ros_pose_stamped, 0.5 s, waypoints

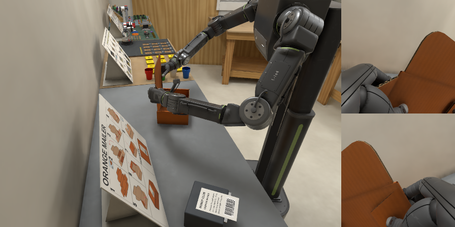R 559 -77 967, 3 95 -31, 100 -2 5, 2, tips 15 34 103, 22 49 104, 4 48 104, -10 48 102, -23 47 92. L 559 75 970, -1 -95 -32, -100 2 -5, 4, tips 13 -34 101, 17 -51 105, 4 -50 104, -11 -49 101, -23 -49 92. Base. Camera 428 978 1463, 7 -82 -57, -100 -8 -1
right_pose: {position: {x: 0.5589, y: -0.0770, z: 0.9669}, orientation: {x: -0.568, y: -0.575, z: -0.433, w: 0.399}}
right_gripper: {position: 0.0022}
right_thumb: {thumb_x: 0.0154, thumb_y: 0.0336, thumb_z: 0.1027}
right_index: {index_x: 0.0215, index_y: 0.0485, index_z: 0.1045}
right_middle: {middle_x: 0.0042, middle_y: 0.0482, middle_z: 0.1041}
right_ring: {ring_x: -0.0104, ring_y: 0.0475, ring_z: 0.1020}
right_little: {little_x: -0.0231, little_y: 0.0470, little_z: 0.0917}
left_pose: {position: {x: 0.5591, y: 0.0751, z: 0.9699}, orientation: {x: 0.557, y: -0.589, z: 0.422, w: 0.405}}
left_gripper: {position: 0.0044}
left_thumb: {thumb_x: 0.0132, thumb_y: -0.0339, thumb_z: 0.1012}
left_index: {index_x: 0.0168, index_y: -0.0514, index_z: 0.1053}
left_middle: {middle_x: 0.0040, middle_y: -0.0505, middle_z: 0.1036}
left_ring: {ring_x: -0.0106, ring_y: -0.0493, ring_z: 0.1008}
left_little: {little_x: -0.0232, little_y: -0.0491, little_z: 0.0917}
base: {forward: 0.0000, left: 0.0000, turn_left: 0.000}

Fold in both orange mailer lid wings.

right_pose: {position: {x: 0.5596, y: -0.0767, z: 0.9651}, orientation: {x: -0.569, y: -0.575, z: -0.432, w: 0.399}}
right_gripper: {position: 0.0000}
right_thumb: {thumb_x: 0.0156, thumb_y: 0.0586, thumb_z: 0.0891}
right_index: {index_x: 0.0169, index_y: 0.0334, index_z: 0.0973}
right_middle: {middle_x: 0.0041, middle_y: 0.0424, middle_z: 0.1013}
right_ring: {ring_x: -0.0100, ring_y: 0.0451, ring_z: 0.1010}
right_little: {little_x: -0.0222, little_y: 0.0462, little_z: 0.0908}
left_pose: {position: {x: 0.5501, y: 0.1017, z: 0.9688}, orientation: {x: 0.556, y: -0.588, z: 0.422, w: 0.409}}
left_gripper: {position: 0.0209}
left_thumb: {thumb_x: 0.0122, thumb_y: -0.0222, thumb_z: 0.1039}
left_index: {index_x: 0.0170, index_y: -0.0586, index_z: 0.1049}
left_middle: {middle_x: 0.0040, middle_y: -0.0584, middle_z: 0.1045}
left_ring: {ring_x: -0.0107, ring_y: -0.0580, ring_z: 0.1016}
left_little: {little_x: -0.0232, little_y: -0.0596, little_z: 0.0918}
